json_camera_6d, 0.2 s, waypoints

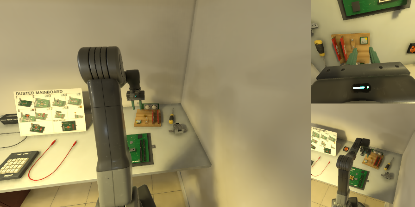R -125 28 825, 1 83 56, -100 3 -3, 35. Base. Camera 651, 0 -82 -57
{"arm": {"position": [-0.125, 0.028, 0.825], "rotation": [0.044, 0.563, -0.825, -0.999, 0.030, -0.033], "gripper": 0.035}, "base": [0.000, 0.000, 0.000]}

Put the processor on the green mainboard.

{"arm": {"position": [-0.128, 0.076, 0.865], "rotation": [0.043, 0.569, -0.821, -0.999, 0.026, -0.034], "gripper": 0.035}, "base": [0.001, 0.000, 0.000]}
